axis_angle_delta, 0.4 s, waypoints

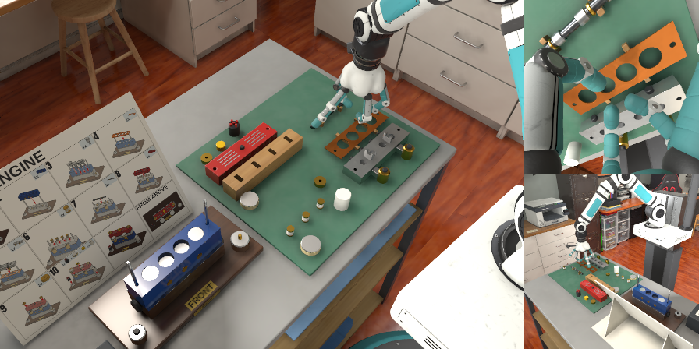R 575 -181 73, 0 0 -100, -100 -10 0, 29, tips 0 -22 132, 112 -37 129, 13 18 132, -13 18 133, -111 -36 131. Base. Camera 43 588 951, 47 -41 -78, -65 -76 1

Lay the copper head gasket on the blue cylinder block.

position: -0.3 0.5 -5.8; gripper: 2.9; thumb: 0.0 0.0 0.1; index: 0.0 0.0 0.0; middle: 0.0 0.0 0.0; ring: 0.0 0.0 0.0; little: -0.2 0.0 -0.2
